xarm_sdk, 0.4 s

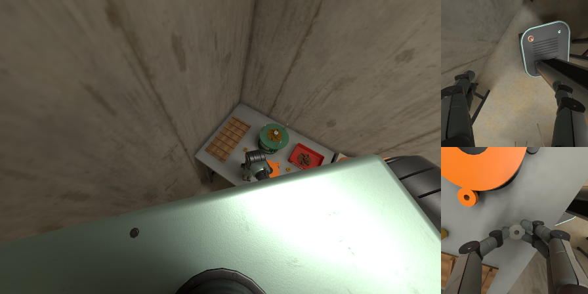R 303 -212 43, 0 0 -100, -92 38 0, 16, tips 0 -16 144, 12 18 146, -12 17 145. L 69 276 53, 0 0 -100, -27 -96 0, 126, tips 0 75 146, 12 -74 147, -12 -74 147. Base. Camera 110 -13 867, 42 -10 -90, -23 -97 0
right.set_servo_cartesian([302.7, -211.5, 43.4, -179.8, 0.1, -112.6])
right.set_gripper_position(107)
right.move_thumb(0.0, -15.5, 143.7)
right.move_index(11.5, 17.5, 145.6)
right.move_middle(-11.5, 17.4, 145.5)
left.set_servo_cartesian([69.3, 275.6, 53.2, -180.0, 0.0, -15.6])
left.set_gripper_position(850)
left.move_thumb(0.0, 75.0, 145.5)
left.move_index(11.5, -73.6, 146.7)
left.move_middle(-11.5, -73.9, 146.8)
base.move(0.0, 0.0, 0.0)

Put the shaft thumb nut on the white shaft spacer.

right.set_servo_cartesian([335.4, -262.2, 126.1, -180.1, 0.0, -110.0])
right.set_gripper_position(8)
right.move_thumb(0.0, 7.2, 132.8)
right.move_index(11.5, -1.5, 138.0)
right.move_middle(-11.5, -2.6, 137.5)
left.set_servo_cartesian([69.2, 275.4, 53.3, -179.9, 0.0, -15.6])
left.move_thumb(0.0, 75.2, 145.4)
left.move_index(11.5, -74.1, 146.5)
left.move_middle(-11.5, -74.0, 146.7)
